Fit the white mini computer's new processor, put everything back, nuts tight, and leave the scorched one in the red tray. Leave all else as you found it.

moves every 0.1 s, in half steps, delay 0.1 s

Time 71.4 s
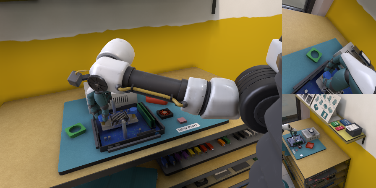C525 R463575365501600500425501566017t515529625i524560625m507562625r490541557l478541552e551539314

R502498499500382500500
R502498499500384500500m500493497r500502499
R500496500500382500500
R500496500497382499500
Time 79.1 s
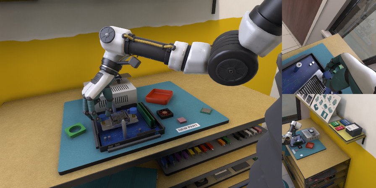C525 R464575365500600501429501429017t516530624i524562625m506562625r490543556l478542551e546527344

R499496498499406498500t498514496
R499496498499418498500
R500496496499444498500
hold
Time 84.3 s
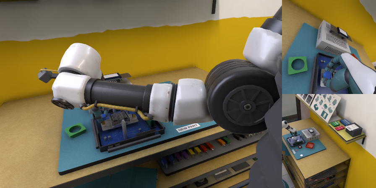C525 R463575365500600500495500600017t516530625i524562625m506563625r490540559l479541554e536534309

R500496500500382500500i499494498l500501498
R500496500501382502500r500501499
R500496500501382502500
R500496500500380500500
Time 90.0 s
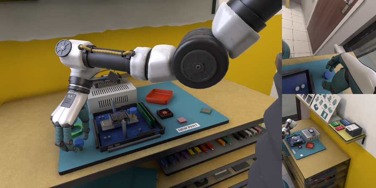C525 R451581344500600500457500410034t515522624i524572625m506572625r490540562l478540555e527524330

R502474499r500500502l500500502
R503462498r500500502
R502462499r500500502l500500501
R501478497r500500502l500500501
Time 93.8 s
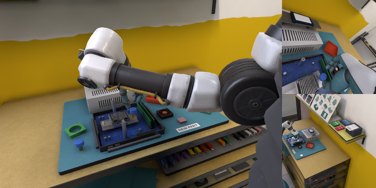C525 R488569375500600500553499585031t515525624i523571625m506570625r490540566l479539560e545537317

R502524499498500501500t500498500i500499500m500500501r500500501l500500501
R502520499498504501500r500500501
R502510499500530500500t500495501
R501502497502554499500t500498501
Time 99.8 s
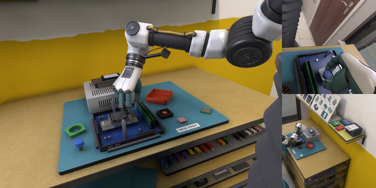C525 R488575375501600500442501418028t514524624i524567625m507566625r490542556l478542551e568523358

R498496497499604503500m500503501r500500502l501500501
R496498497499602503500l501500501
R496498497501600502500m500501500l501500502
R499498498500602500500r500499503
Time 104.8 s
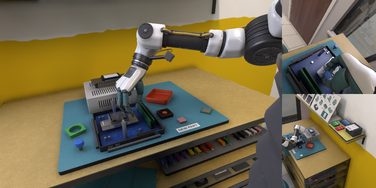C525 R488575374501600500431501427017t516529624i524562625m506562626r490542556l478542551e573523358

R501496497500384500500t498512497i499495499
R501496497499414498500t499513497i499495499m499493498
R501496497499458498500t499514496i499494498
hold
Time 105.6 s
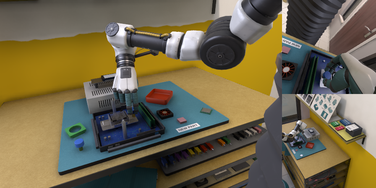C525 R488575374500600499502499400017t515529624i524561625m506561625r490543556l478542551e547522353

R499496498500512500500t500498500i500501500m500501500
R501496497500524500500t500497500i500503500m500503500
R502498499500542500500t500495500i500506500m500507500r500500501l500500501
R502498499502572499500i500506500r500499504l501498503
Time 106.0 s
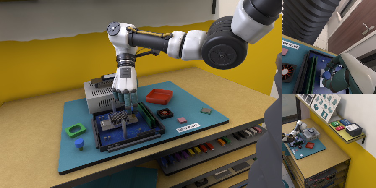C525 R488575374500600500494500400022t516526625i524563625m506563626r490543556l478542551e550522354

R502498499502598499500t500499500m500504500r500497505l501498505
R502496499501610502500r500498506l500499504
R501496497499610503500t500502500r500500504l500500502
R498496497499608503500r500501504l500500502
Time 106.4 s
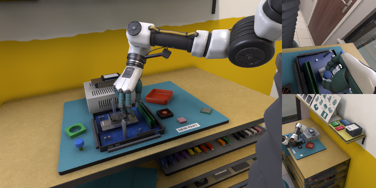C525 R488575375501600500440501420029t516524625i524569625m507567625r490540561l478540556e569523358

R495496496501604502500m500503500r500500502
R496496497501600502500r500500502l500500502
R498498497501600502500m500501500
R499500498500604500500i499500500m500499500r500500501
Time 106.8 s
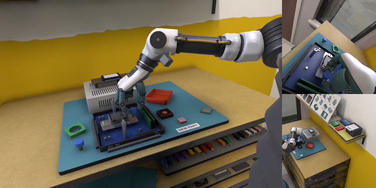C525 R488574374501600500402501479029t516525625i524569625m506570625r490541565l478540558e586525354

R499500498500606500500l501500501
R498500501502610499500
R498500501502612499500
R500500500501614497500l500499501
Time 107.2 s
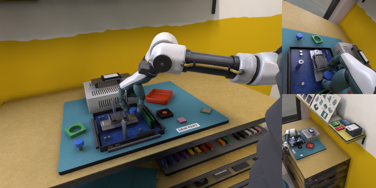C525 R488574374499600499413500548029t516525625i523569625m506569625r490541566l479540559e584536336

R499500498501612497500
R499500498501612497500
R499500498501614497500
R501500497501614497500
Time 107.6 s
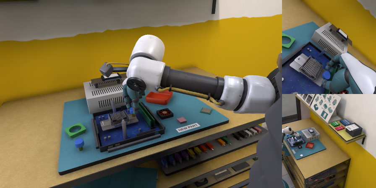C525 R488575375499600499470500595029t516525625i523569625m506569625r490541566l478539560e568542318

R500498496500612496500
R500498496498612497500
R498496497499612498500
R500496496501582497500
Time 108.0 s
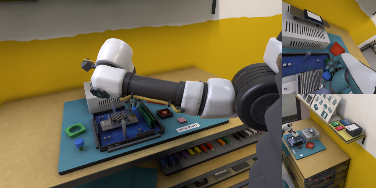C525 R488575375499600500545500589029t516525625i523569625m506569625r490541566l478539560e548538316

R501496497501540497500t500499500
hold
R503496496
R503496496499500498500
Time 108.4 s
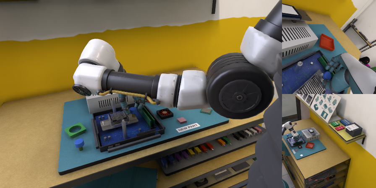C525 R488575375500600501574500567029t515525625i523569625m506569625r490541566l478539560e540534319

hold
hold
Rt500506500i500495500m500495500
hold
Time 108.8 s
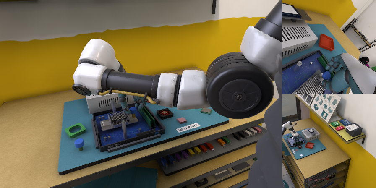C525 R488575375501600500574499567029t515525625i523569625m506569625r490541566l478539560e539534319

Ri500495500m500495500
Rt500500499i500495500m500495500
Ri500495500m500495500
Rt500503500i500499500m500499500
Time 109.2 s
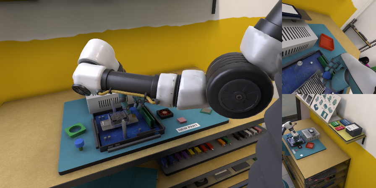C525 R488575374501600500574500567020t515528625i523563626m506563625r490541566l478539560e539534319

Rt501510498i500498499m500499499l500500499
Rt501516496i499496498m500497498r500500497l501500497
R499498498500488500500t501517495i499494498m500494497
R499498498500448500500r500500497l501501497
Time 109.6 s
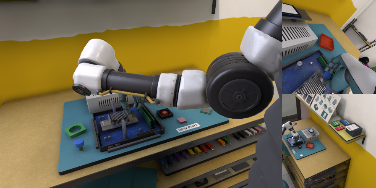C525 R488575374501600500574500567018t515529624i524562625m506562625r490541565l479539559e539534319

R502496499498408501500i499493498r500500497l501501497
R502496499501386502500
R502496499501382502500r500500497l500500498
R499496498501382502500
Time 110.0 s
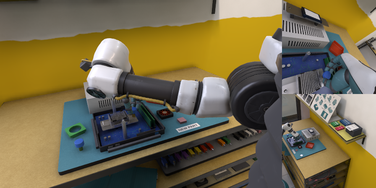C525 R488575375500600499532501595018t515529624i523562625m507562625r490541561l479540555e551539316

R500496500500382500500r500501497l500500498
R499496498500382500500
R499496498501384502500
R499496498501382502500r499501498l500501499
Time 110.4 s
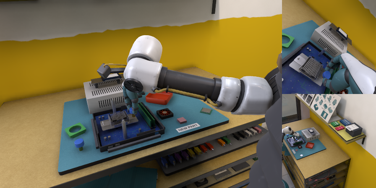C525 R488575375501600500454501589018t516529624i524562625m507562625r490541558l479540553e571541321

R499496498498382501500
R499496498498386501500
R499496498498392501500r500501499l500501499
R501496497498396501500
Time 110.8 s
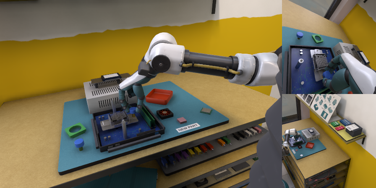C525 R488575375501600500405501530018t516529624i524562625m507562625r490542556l478541552e586533341

R499496498497398499500
R499496498497400499500
R501496497497398499500
R501496497498394501500
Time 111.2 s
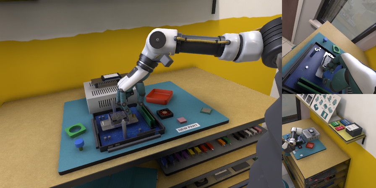C525 R488575374501600501408501461017t516529624i524562625m507562625r490543556l478542551e583524356

R501496497500390500500
R501496497500384500500
R501498497499384498500
R501496497499404498500
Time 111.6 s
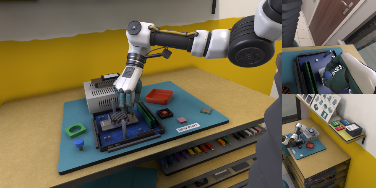C525 R488575374500600501459500409017t516530624i524562625m507562625r490543556l478542551e562523357

R501496497499446498500
R501496497
R503496496502498499500
hold
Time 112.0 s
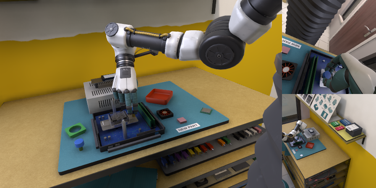C525 R488575374500600499502499400017t516529624i524562625m507562625r490543556l478542551e547522353

hold
R501496497500504500500t500512497i499494498m499495498
R501496497500510500500t500504499i500498499m500498499
R501496497501522502500t500499500i500501500m500501500
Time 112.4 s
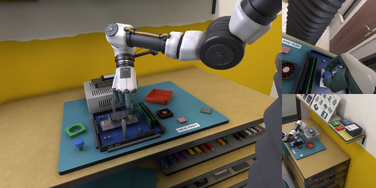C525 R488575374501600500501500400018t516529624i524562625m506562625r490543556l478542551e547522353

R501496497501538502500t500497500i500503500m500503500
R502498499500566500500t500496500i500505500m500505500
R502498499500592500500
R502496499500608500500t500499500i500504500m500503500r500499502l500499501
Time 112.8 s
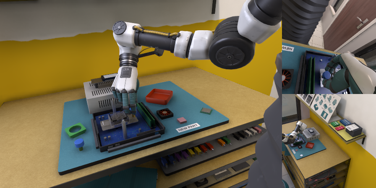C525 R488575374500600500475500403024t516526624i524565625m506565625r490543556l478542551e556523355

R501494497501610502500m500502500r500498503
R501496497501608502500m500503501l500499501
R501498497501604502500r500498503l501498503
R498498497501602502500r500500506l501499505
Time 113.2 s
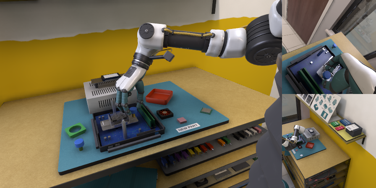C525 R488575375501600500417501445029t516525624i524569625m506568625r490541558l478541552e579523358

R498498497501602502500r500500505
R499498498500604500500
R500498500502604499500r500500502l500500502
R500500500502608499500
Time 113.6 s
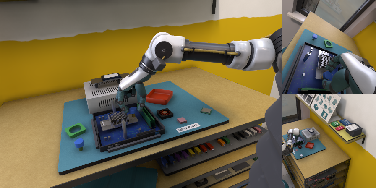C525 R488574374500600499401500511029t516525624i524568625m507569625r490540564l478539557e587530347

R500500500502610499500l500500502
R500500500502612499500r500500501
R500498500503612496500l501500501
R499500498503612496500
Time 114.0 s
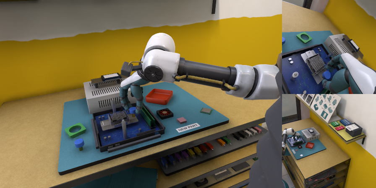C525 R488574375499600499434500575029t516525624i524569625m507569625r490540565l478539559e578540327

R499500498501612497500
R499500498501612497500
R501498497501614497500
R501496497501614497500
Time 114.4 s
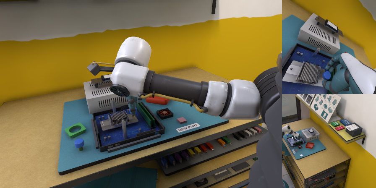C525 R488575375499600499504501600029t516525624i524569625m507569625r490540566l479539559e559541316

R501496497501614497500
R501496497500590496500
R503494496498548497500
hold
